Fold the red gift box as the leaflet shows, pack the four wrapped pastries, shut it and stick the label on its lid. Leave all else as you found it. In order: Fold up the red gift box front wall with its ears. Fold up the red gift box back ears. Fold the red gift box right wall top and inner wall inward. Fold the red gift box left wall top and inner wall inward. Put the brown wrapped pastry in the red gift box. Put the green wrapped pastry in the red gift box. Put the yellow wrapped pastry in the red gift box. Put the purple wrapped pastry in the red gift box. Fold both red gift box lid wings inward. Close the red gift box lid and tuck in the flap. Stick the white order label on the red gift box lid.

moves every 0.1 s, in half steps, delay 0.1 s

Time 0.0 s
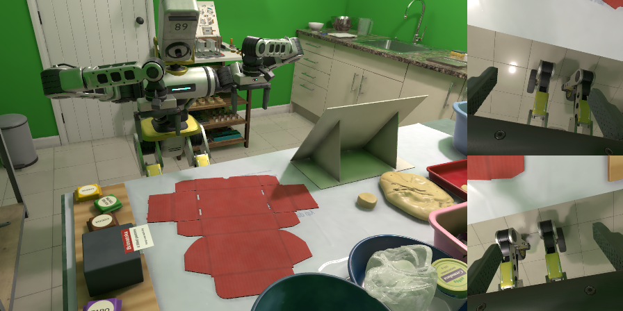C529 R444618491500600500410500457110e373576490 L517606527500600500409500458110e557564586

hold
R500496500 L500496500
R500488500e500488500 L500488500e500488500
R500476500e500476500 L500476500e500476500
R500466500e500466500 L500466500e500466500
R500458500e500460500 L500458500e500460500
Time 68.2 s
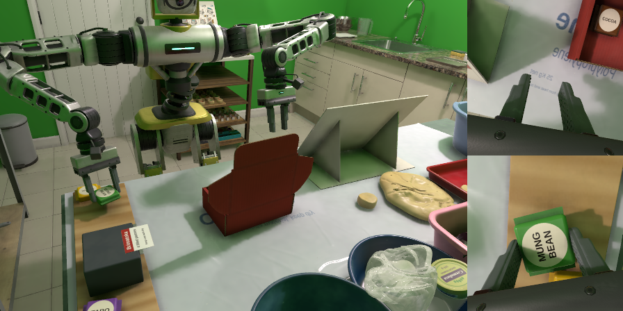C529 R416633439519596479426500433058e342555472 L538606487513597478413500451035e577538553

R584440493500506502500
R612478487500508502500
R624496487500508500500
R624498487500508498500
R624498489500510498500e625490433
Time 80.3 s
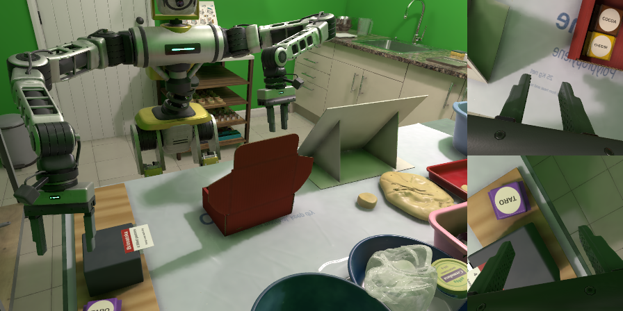C529 R422621367504596471401500487079e382556443 L538606487513597478413500451035e576538553

R502498498
hold
B501500501
B506500511
B514500525
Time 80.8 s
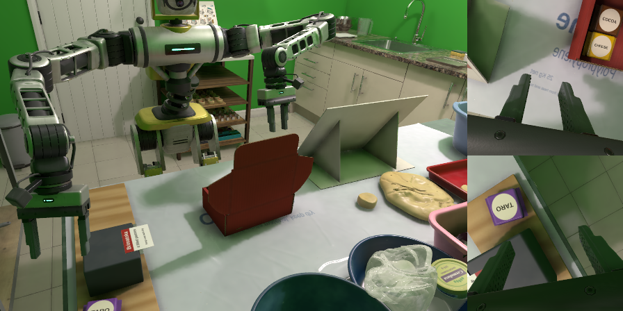C529 R424621365505595470401500486079e384556442 L539606488513597478413501450035e577538554

B519501533
R506502498 B516501528
R502500500 B508500514
R494498502
hold
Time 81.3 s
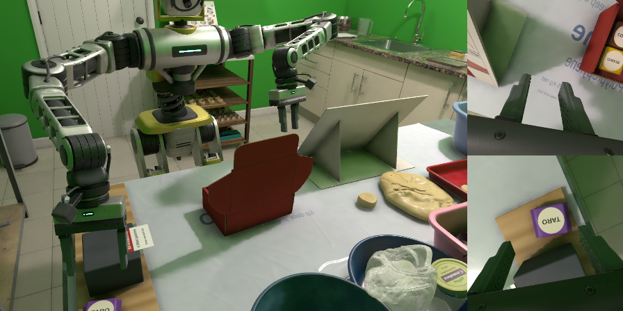C529 R442621358506595471402500478079e396556431 L547606489515597479418500443035e579538558

hold
hold
hold
hold
R500536496
R500572492498498500500
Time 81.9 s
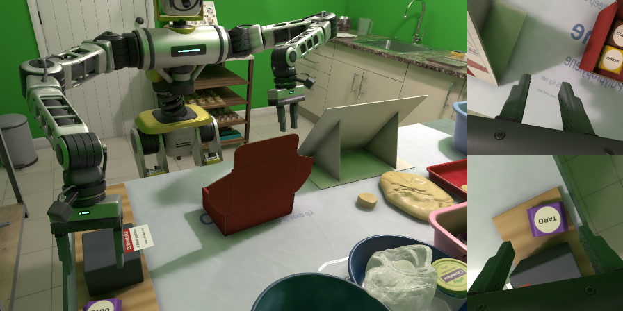C529 R441621358507595471402500479079e395556432 L546606489515597479417500444035e579538558

R500582488
R499572486
R503564484
R505558482500500500495
R503544486
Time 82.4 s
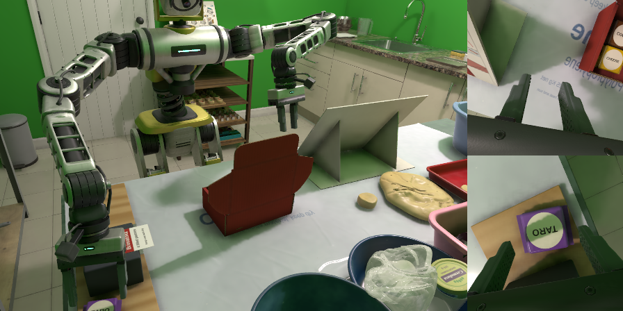C529 R441640355507595470402500478079e404567432 L546606489515597479417500444035e579538558

R502530492
R500514496
hold
R500500498
R500500498500500500480
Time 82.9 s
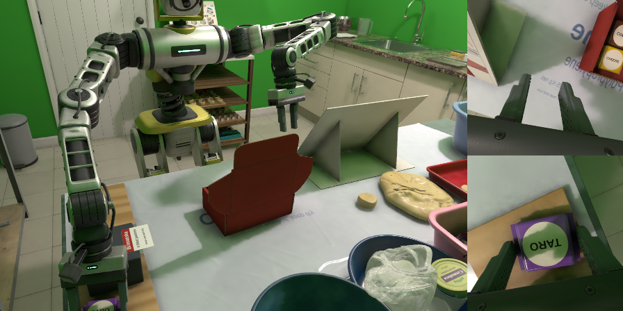C529 R442647353507595470403500478074e412573432 L546606489515597479417500444035e579538558

hold
hold
hold
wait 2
R500448502
R498396506
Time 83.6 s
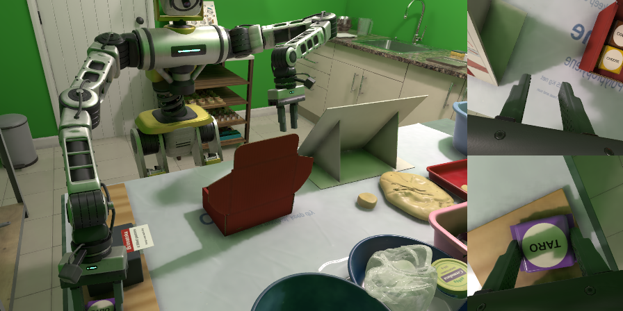C529 R442647352507595470403500478058e412573433 L546606489515597479417500444035e579538558

R496374510
R503384518500498500500
R518416545500496500500
R531450579502494500500
R542480600502494500500
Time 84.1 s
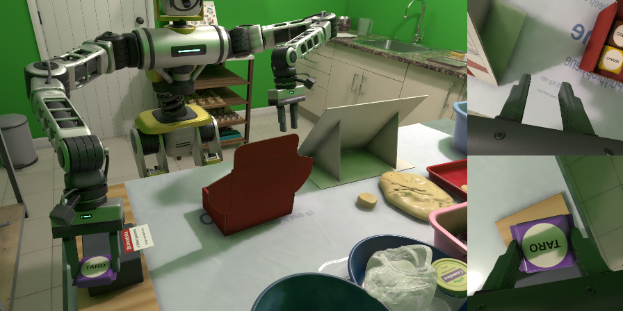C529 R443620358507595469403500476058e396556431 L546606489515597479417500444035e579538558

R549496610500492500500
R551504612500492500500e476488507
R551506612502492500500e488488504
R551506612502492500500
R551506614502492500500
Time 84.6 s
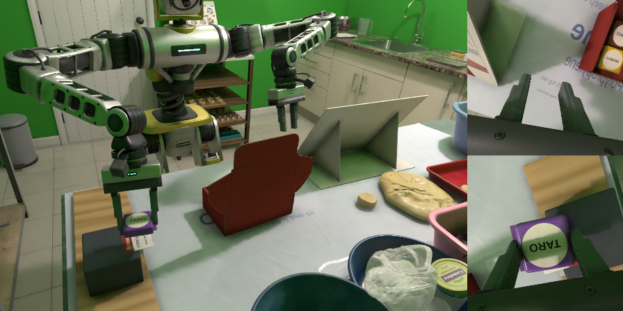C529 R457618390509595470405500469058e387552434 L546606489515597479417500444035e579538558

R557506610502492500500
R562508606502490500500
R572508597500490500500
R580510591500490500500
R588510584502490500500e594502488
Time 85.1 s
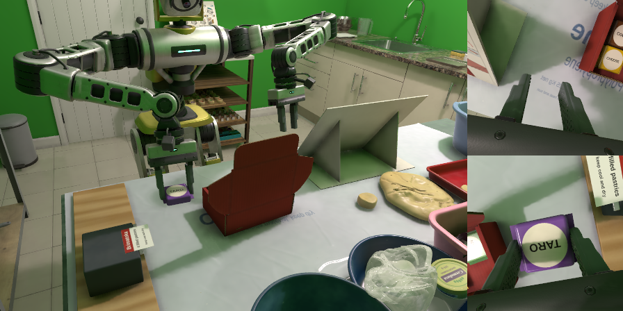C529 R474620419512595471408500461058e399553431 L546606489515597479417500444035e579538558

R591510580502490500500e600500494
R591514578500490498500
R589520576500490498500
R566546557500492500500
R538578536
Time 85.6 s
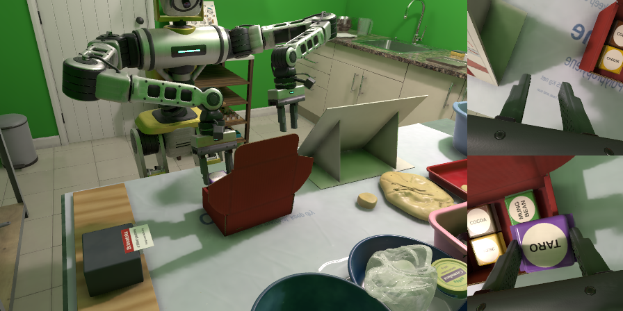C529 R498624440515595473412500452058e426556432 L546606489515597479417501444035e579538558

R515596517500498498500
R502598506
R498576498
R500546494
R502522494
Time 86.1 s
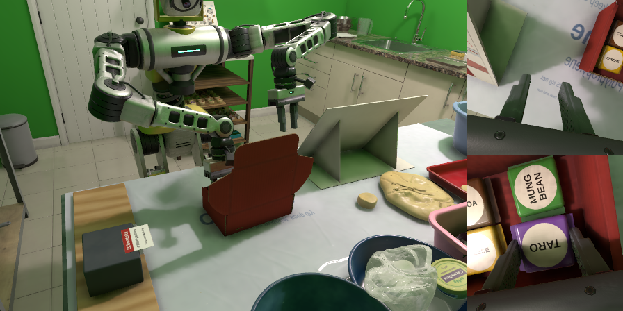C529 R501646444515595473413500451058e430568434 L546606489515597479417500444035e579538558

R502510496500500500515
R500504496
hold
hold
R500500500
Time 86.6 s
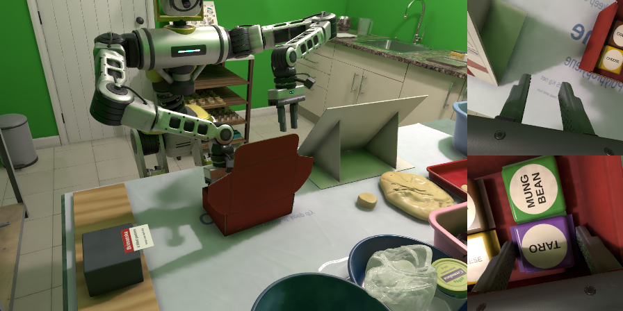C529 R502649443515595473413500451073e431569435 L546606489515597479417500444035e579538558

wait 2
R496444506 L503494484502476508500
R494390510500502500500 L507488468505454514500
R490376504504510500500 L508486462505446516500
R486392499508520500500 L508486462505446518500
R481410485514542497500 L508486462505446518500e493488466
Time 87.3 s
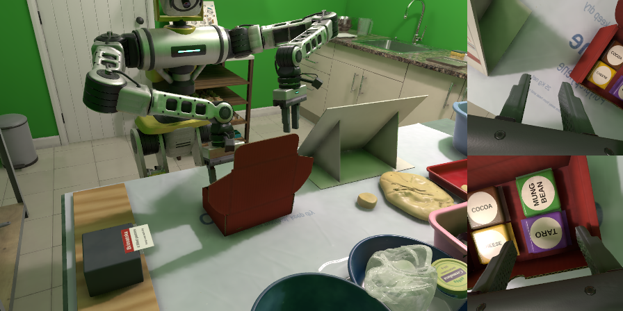C529 R500631444514595473411501454073e428560433 L548604483512598485436496423035e578537552

R475428471520560495500 L506486462503446516500e491488466
R472442463524570493500 L506486460503446516500e491492466
R474452463526572493500 L506486460505446518500
R476458461526572495500 L506486460505446518500
R476458461524572495500 L506486460505446516500
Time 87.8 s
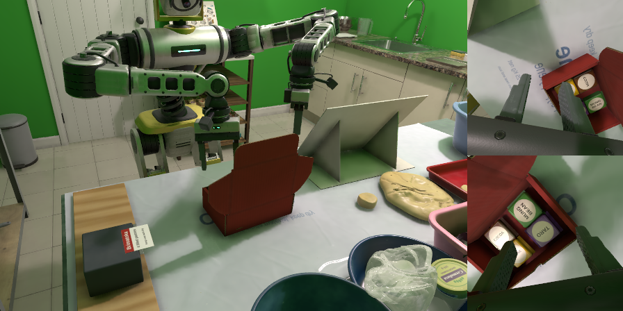C529 R494612436508599486401509508073e419553431 L550600473501600493484493402035e576535543

R476458463524572493500 L506486460505446516500
R476458461524570493496 L506488456503446518500
R480460457524570495500 L508492444503448516500
R488464450524568495464 L509498430503454514500
R511488429518552495500 L509514420502470510500e471512435
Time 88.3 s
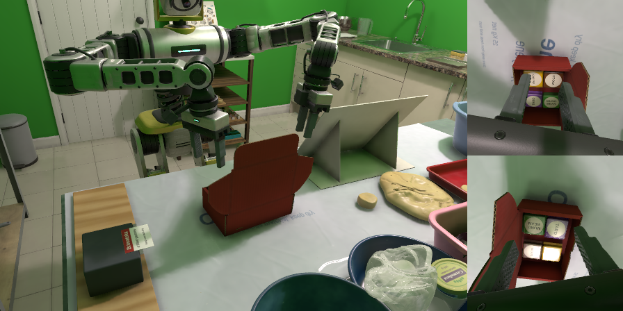C529 R488599424511599506434503575054e410551430 L552597458487599494540500408035e572536530

R530514415510532498500 L509524422500488504500e465514429
R526518443504514498500 L506518450
hold
L500498502498500498500
hold
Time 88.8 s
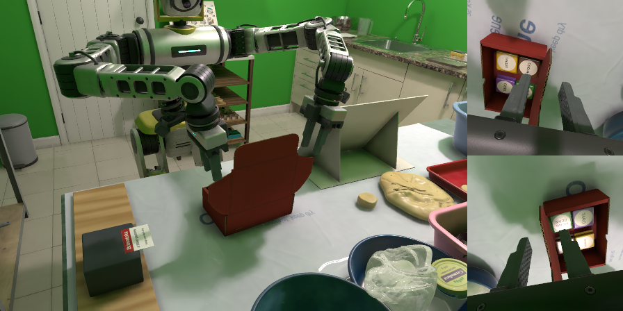C529 R492600411515598511452498588035e416552430 L553600445484598493548502413035e567538520

hold
hold
hold
L500498500
hold
hold
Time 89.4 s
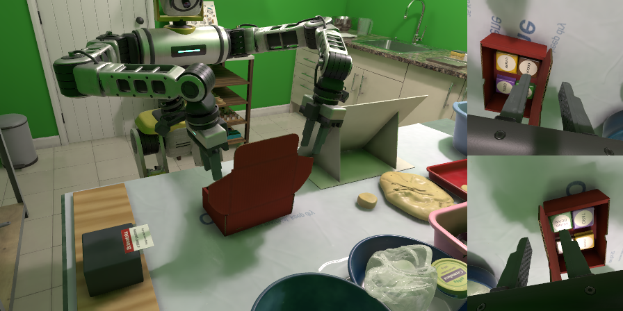C529 R492600411515598510452499587035e416552430 L553600445484598493549501413035e567538521

hold
R504518502500500502496 L498518498502500500495
R506538502500500502491 L494538496502500500491
R508546502 L494548496
R508544504500500500490 L494546496500502502490
R506538504 L494542498
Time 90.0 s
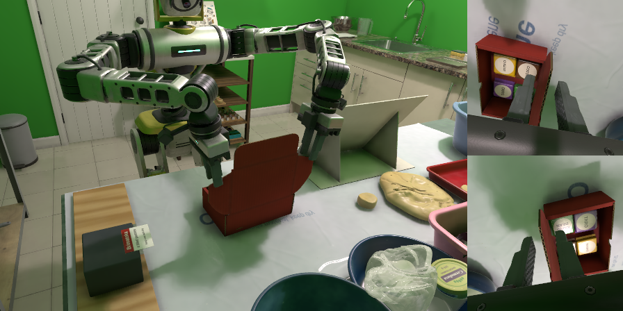C529 R493608411514599510451498587016e418556431 L552608444484599494548502413016e567543518

R504532504 L494534496500500500500
R502520502 L496520498
hold
hold
R500500500500500500484 L500500502500500500484
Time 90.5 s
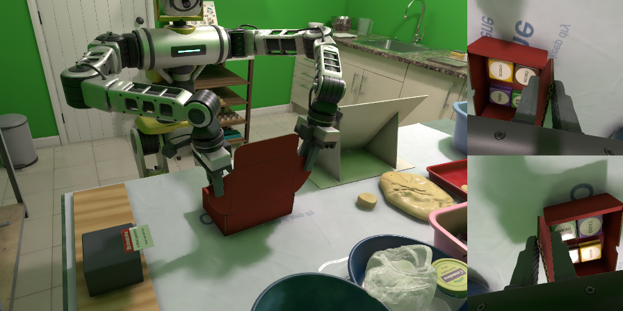C529 R494614412514599510452498587016e418558431 L551614444484598494548503412016e566545517

L500500500
hold
hold
hold
hold
R498500504500516500500e496494498 L498498504500484500500
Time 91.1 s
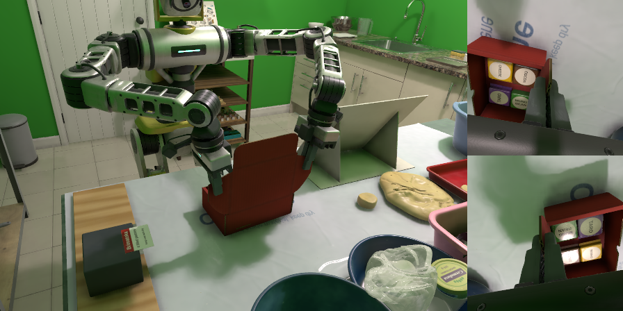C529 R494614412514599510452498587002e418558431 L551614444484598494548502412002e566545518

R496500510500532500500 L494498508500466500500
R495500514500548502500 L491498512500452500500
R495500518500560502500 L489498512502442500500
R497500520500568502500 L484498511502432500500
R501500520500572502500 L482498511502428498500
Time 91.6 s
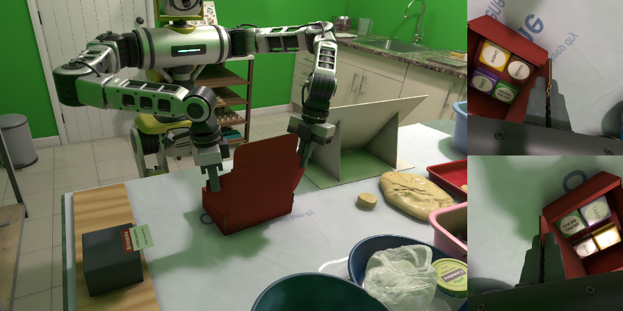C529 R493614416516599502497498600002e414557430 L549614447489599487583502444002e569541522

R505500520500574502500 L480498509502426498500e492468502
R505500522498574502500 L478500507500426500500e488468495
R507500522498574500500 L476500503500426498500
R511500520498574500500e518486501 L476500503498426498500
R513500519496572498500 L478500501498428498500
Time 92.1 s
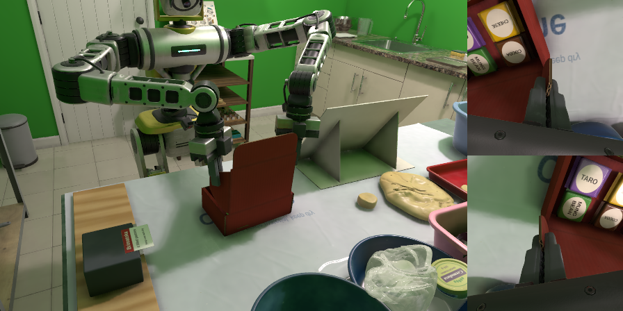C529 R495614421513599490562500579002e415555430 L543614448501599483599500510002e565533520

R513502517496568498500 L480500499496432498500
R511504516492558494500 L480504501490442496500e488490489
R505506516486544491500 L482506505484456495500e498498498
R497510520477526485500 L485510513476472489500e508506508
R491516522467512481500 L487516521467488483500e515512513
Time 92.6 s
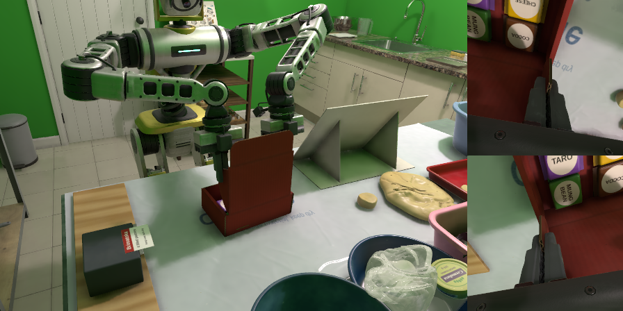C529 R497615426512596476590499543002e419554431 L538615449514596476585500553002e562530518

R487520523463504480500 L489520524461496482500e521528515
R487522523461502480500 L489522522461498480500e518538507
R489524518463502482500 L491524518463498482500e510540496
R491522514467502483500 L493524516467498483500
R492520510471502485500 L493522512471500485500
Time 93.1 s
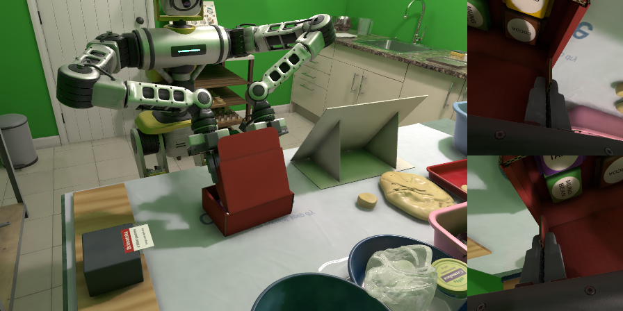C529 R494620432529578445591496542002e415558430 L535620454532578446584504554002e566537520

R494516508475502487500 L494518510476500489500
R498508504486500493500 L496510506486500495500
R500502500496500498500
hold
hold
R496500496498498502526
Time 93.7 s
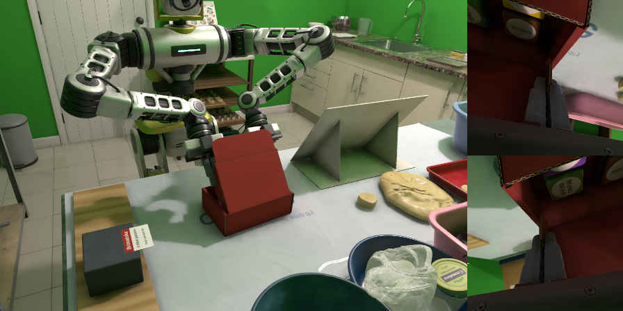C529 R493623434535567435590495543002e417564431 L534623456537567436584505554002e566545518

R492496498498496504500
R483476523498496502500
R468454543
R443448534502500500500
R428458513508500498500e424468499
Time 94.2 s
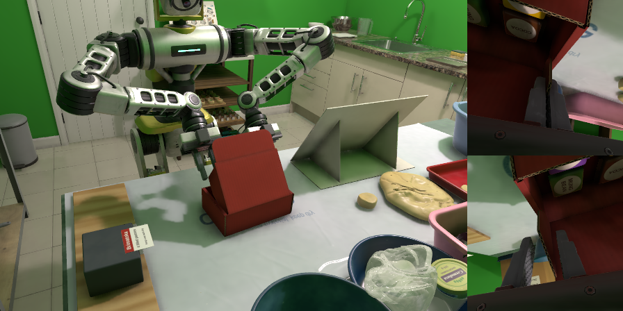C529 R487617439536567435589496545028e411560430 L534623456537567436584505554002e566545518

R442476500530498489500
R466490495555496480500
R488494496567496473500
R502494500571494471503
R508494502571494471500
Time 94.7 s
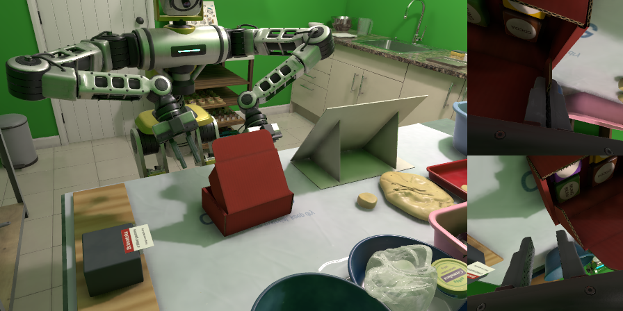C529 R476612439547580462586469541028e384555435 L534623456537567436584505554002e566545518

R510492500567496471500
R512490500567496471500e463528522
R514488499567496471500e477552517
R514488501567494471500e492554510
R514486501567494471500
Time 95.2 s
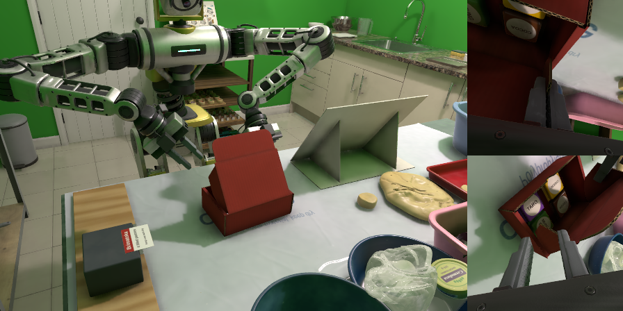C529 R479609439568572516571430511031e371561442 L534623456537567436584505554002e567545518

R514482499567494471503
R514480499569494469500
R512480498569494469500
R512480496569494469500
R512478494571494471500
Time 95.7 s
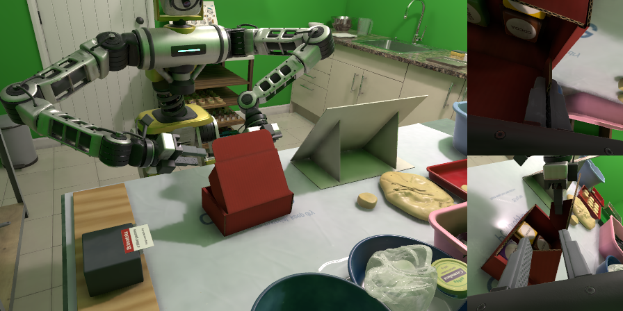C529 R482605438581522555549423460034e378579442 L534623456537567436584505554002e566545518

R510478492569494471492
R524480505549496480500
R547484528520500491483
R549488534504500498500
R531494525500500500484
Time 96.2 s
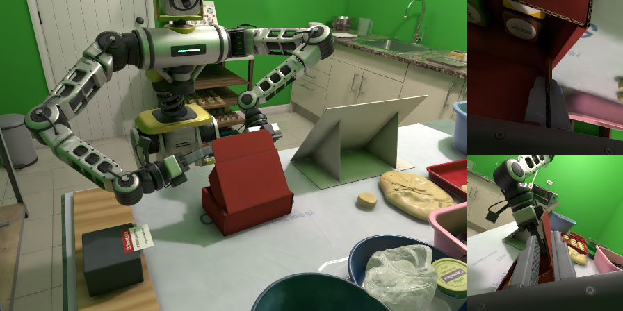C529 R489600440579483559538438431016e386588443 L534623456537567436584505554002e566545518

R514498511
hold
hold
L500502500502504498526
L504502502502506496500
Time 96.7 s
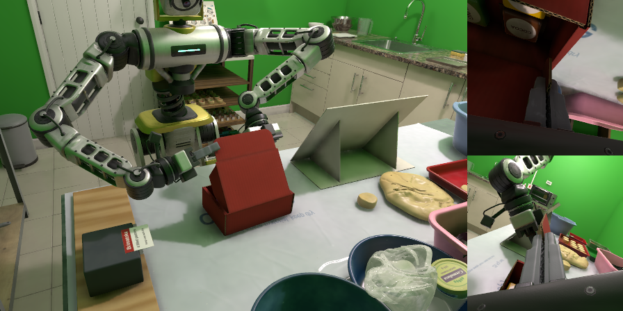C529 R493599443579483558538439431002e387589443 L534623456537567436584506554002e567545518

hold
L500496506
L485470529e502474508
L480446555e505460520
L509448570e533476563
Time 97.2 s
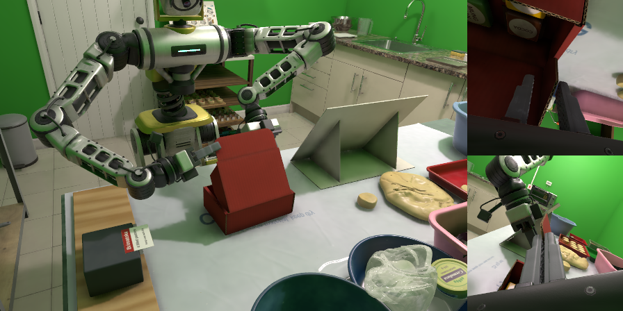C529 R493599443579483559538438431002e388589443 L532617463536567435585504552028e568540521

R500502502498500500500 L541464568504504500512e559508612
R498506506490500496500 L536480539518526503500e557516632
R494512510480500491500 L512488507532550509516e535502617
R493516512478500489500 L502488492534558511500
R492516510478500489500 L500486492532558509500
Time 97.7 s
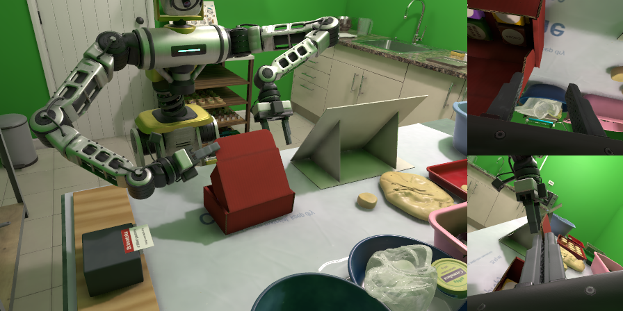C529 R492601445578485560533429438002e387590443 L538611471514580442597501525052e578539549

R492516510478500489500 L500486494532556509512
R494516510478500489500 L500486494532554509500
R494516508478500489500 L500486496534554509512e497500486
R494516508477500487500 L502486498536558511500e503528472
R494518508475500487500 L502486500541564512512e498526452
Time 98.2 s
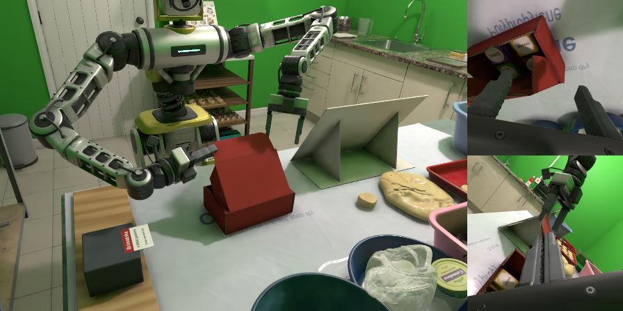C529 R490604448577488563525415454002e386592445 L539607470483594471596510475076e577535549

R494520508473500487500 L500482500541568512500
R494520508471500485500 L496482498541568512512
R494518508471502485500 L496482494541568512500
R494518508473502487500 L494484488541566512510
R496518508473500487500 L479492473536562511500
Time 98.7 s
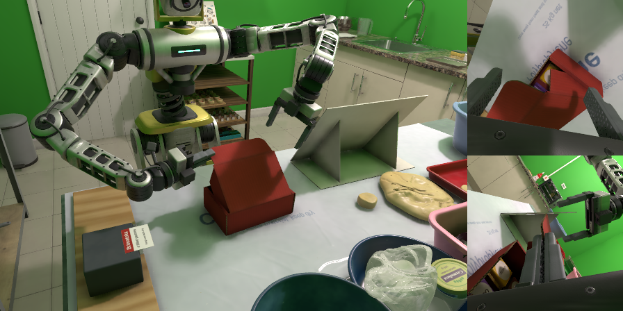C529 R489610451576494565513404476002e385593446 L538602468469592525562539432110e569539524

R496520508473500485500 L460502456532554509500
R496520506473500485500 L435518439520532503500
R496520506473500485500 L415530427
R496518506473500485500 L409536424
R496518506475500487500 L415534427
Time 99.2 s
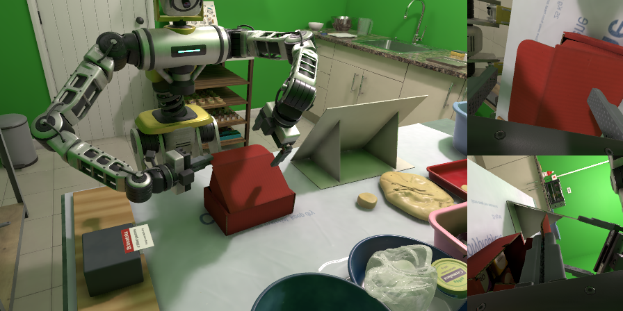C529 R488615453575500566499400501002e385595448 L519607452475585546541553426110e544549496

R498512504484500493500 L448522454
hold
L504502496
L504500498498500500500
hold
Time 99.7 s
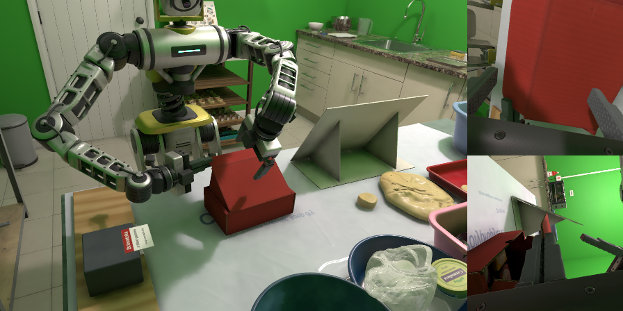C529 R488616453575502566496400507002e384596448 L513610446475585546541552425110e535552492

hold
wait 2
L500502500
L502502498
hold
hold
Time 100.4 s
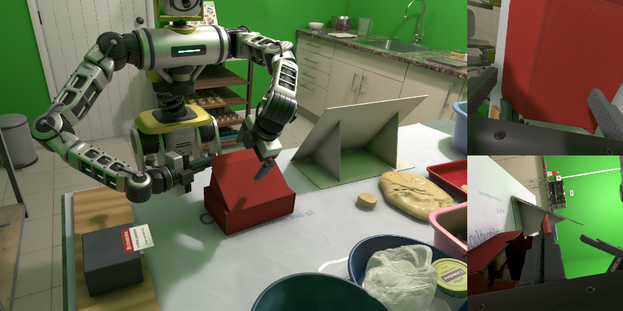C529 R488616453575502566496400507002e384596448 L513610445475585546541552425110e535552492

hold
L502534504
R500500498498500498500 L506564508500498498500
R500504498492500496500 L504560506
R500506498482500491500 L502534500
R502514496461500478500e502498498 L500516500498500500500
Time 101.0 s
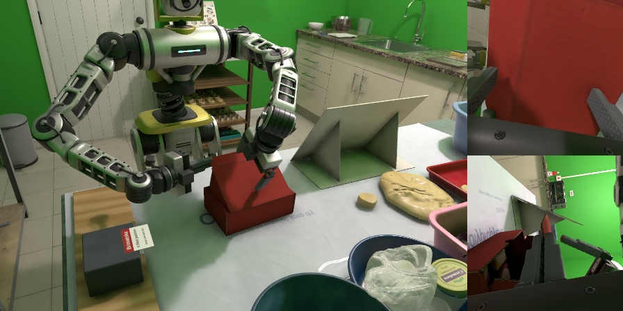C529 R488617453575503566494401511002e384596448 L514620447475585546542552426110e535558492

R506518492443500468500 L500508500494500496500e512486505
R507516488439500467500 L500510502488500495500
R509510484445500468500 L498510504484500491500
R509506484453500474500 L498514506475500487500
R509502486461500480500 L498516506471500483500
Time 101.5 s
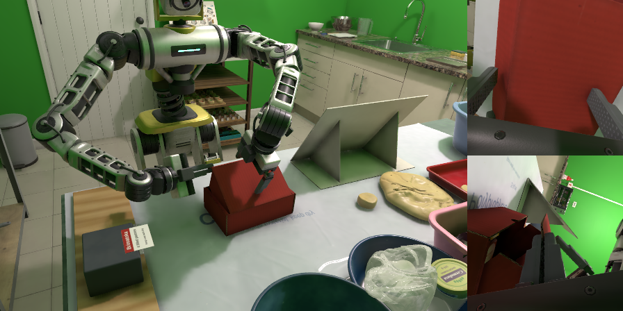C529 R489621450577512563471419551002e385596449 L514622446479590537544543421110e540554494

R506500492477500487500 L498512506480500489500
R502500498492500494513 L498508504492500496500
R500500500
R500500502
hold
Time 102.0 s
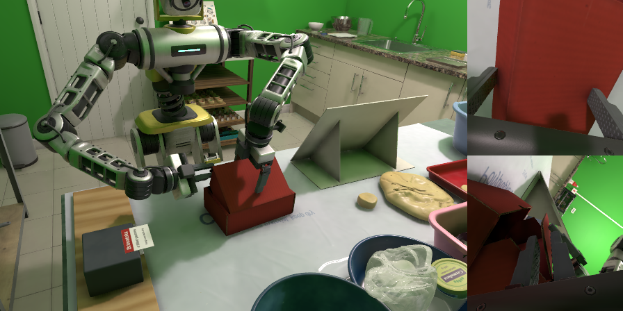C529 R490621449578516561463433565015e385597449 L513624447488597522547525416110e547548498

hold
hold
R494500496
R469494477
R440488454 L500502500502500500491
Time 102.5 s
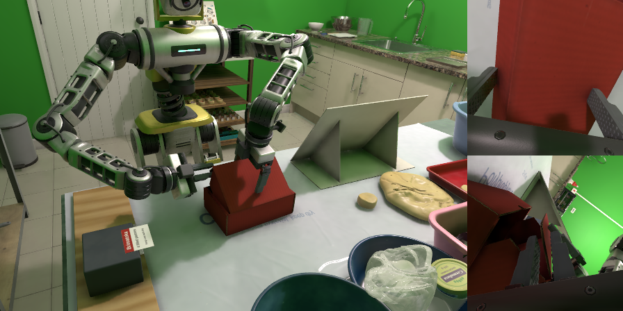C529 R489620448578516561463433565015e385597449 L513624447488597522547525416110e547548498

R426484443 L502504498498500498500
R428484445 L502508496496500498489
R455490466 L504508494496500498500
R484498489 L506510492496500498490
R500500498 L508510490496500498500
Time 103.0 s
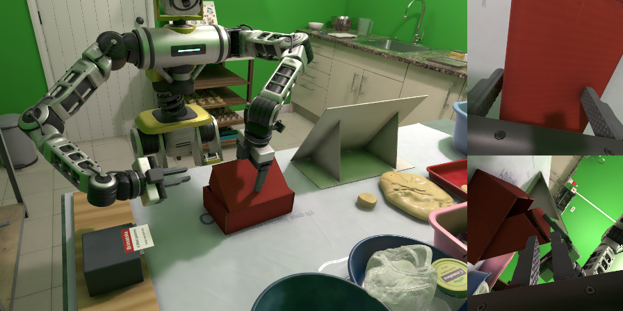C529 R473617436578516560464433565015e377591449 L514625446489598519548522415085e547548498

L506510492496500498500
L504510496
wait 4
R502502498
hold
hold
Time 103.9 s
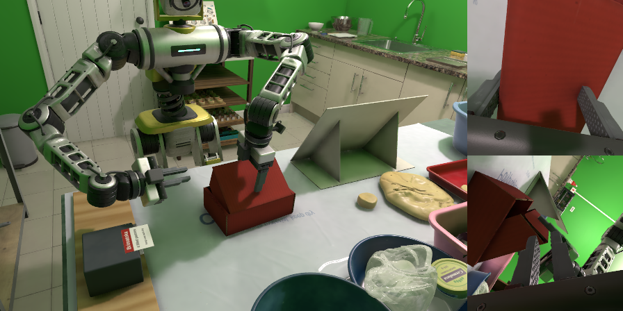C529 R473617436578516560463433565015e378591449 L514625445491598516548519414084e547548498

hold
R495494474493516528500 L500516500490498492500
R488488448484532557500 L498524502479496487500
R481482439481538565500 L496526508475498487500
R479484437481538565500 L496526508477498487510
R477486437483538565500 L496522510484500491500e498480502
